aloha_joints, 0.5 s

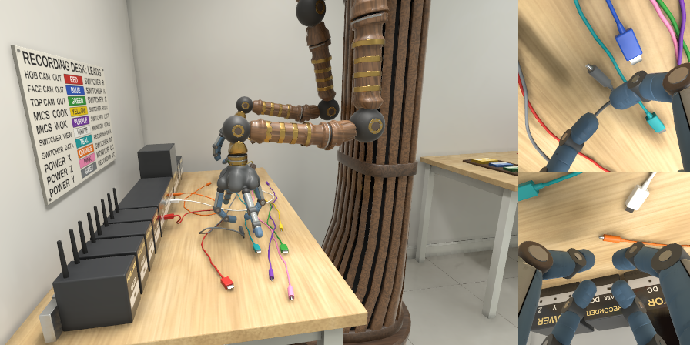R joints -24 -22 28 121 10 -75 -31, 500 -328 129, 43 -2 -90, 78 51 36, 33, tips 0 -27 179, 26 0 179, 0 26 179, -26 0 179. L joints -8 -9 12 106 2 -97 11, 468 279 54, 0 0 -100, -97 -25 0, 24, tips 0 22 163, 146 0 157, 0 -22 163, -146 0 157. Torso joints 600. Base. Camera 535 1170 436, -14 -96 -25, -99 15 -3
[-0.146, -0.156, 0.209, 1.843, 0.029, -1.688, 0.201, 0.12, 0.000, 0.022, 0.163, 0.146, 0.000, 0.157, 0.000, -0.022, 0.163, -0.146, 0.000, 0.157, -0.412, -0.391, 0.483, 2.106, 0.168, -1.305, -0.535, 0.17, 0.000, -0.027, 0.179, 0.026, 0.000, 0.179, 0.000, 0.026, 0.179, -0.026, 0.000, 0.179, 0.600, 0.000, 0.000, 0.000]

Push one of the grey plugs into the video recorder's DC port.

[-0.154, -0.156, 0.196, 1.811, 0.035, -1.657, 0.203, 0.12, 0.000, 0.022, 0.163, 0.147, 0.000, 0.158, 0.000, -0.022, 0.163, -0.146, 0.000, 0.157, -0.410, -0.386, 0.491, 2.105, 0.186, -1.315, -0.541, 0.17, 0.000, -0.027, 0.179, 0.026, 0.000, 0.179, 0.000, 0.026, 0.179, -0.025, 0.000, 0.179, 0.600, 0.000, 0.000, 0.000]
